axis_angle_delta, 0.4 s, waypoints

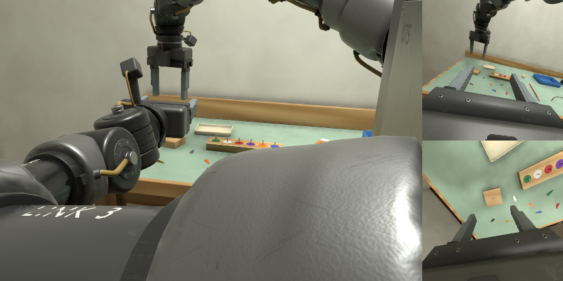R 578 -663 965, 0 0 -100, -99 16 0, 76. L 458 -340 1020, 10 -99 0, -99 -10 0, 80. Camera 204 319 1193, 24 -92 -32, -96 -26 3

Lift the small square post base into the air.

right position: -0.1 0.0 -9.5
left position: 0.0 0.0 -8.9
